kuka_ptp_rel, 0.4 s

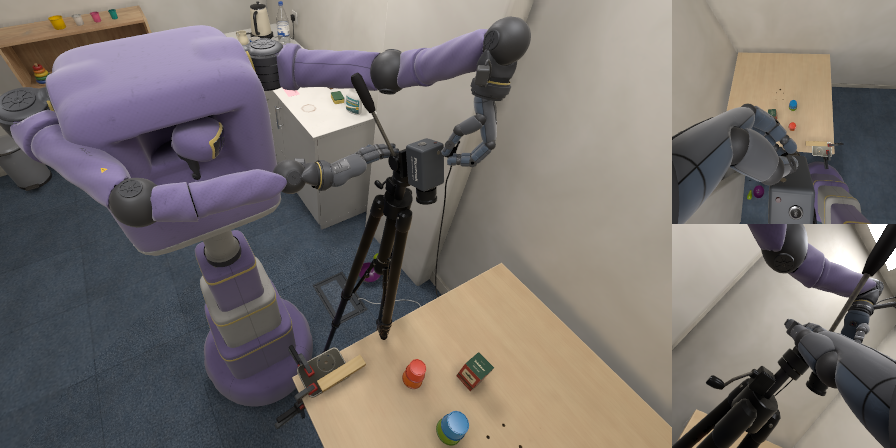R joints 78 -20 -92 66 -136 12 -145, 366 356 723, 12 64 -76, 13 75 65, 26, tips 52 88 63, 26 129 84, 7 129 84. L joints 92 49 -49 54 78 -114 47, 514 439 864, -32 -59 -74, -69 -39 61, 3, tips 18 -30 105, 26 -48 106, 7 -48 106. Torso joints 742. Camera 892 -26 1299, -57 32 -75, 49 87 0

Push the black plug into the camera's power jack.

R: PTP_REL {A1 -0.07, A2 -0.02, A3 -0.06, A4 -0.09, A5 -0.01, A6 -0.09, A7 -0.03}
R: GRIP(25.3)
R: SET_index({index_x 0.0, index_y 1.0, index_z 0.6})
L: PTP_REL {A1 0.19, A2 1.26, A3 -2.61, A4 0.95, A5 2.65, A6 1.01, A7 -0.87}
L: GRIP(0.0)
